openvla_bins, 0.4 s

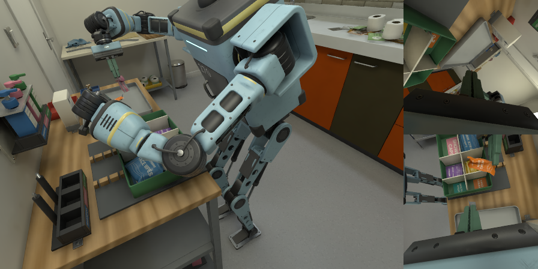R -353 -247 900, 31 94 16, -87 35 -35, 2. L -363 -101 803, -26 -11 96, -73 -63 -27, 2. Base. Camera 1352, -9 -80 -59

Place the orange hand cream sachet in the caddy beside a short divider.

109 133 158 122 146 136 0 132 130 137 75 137 151 0 128 128 128
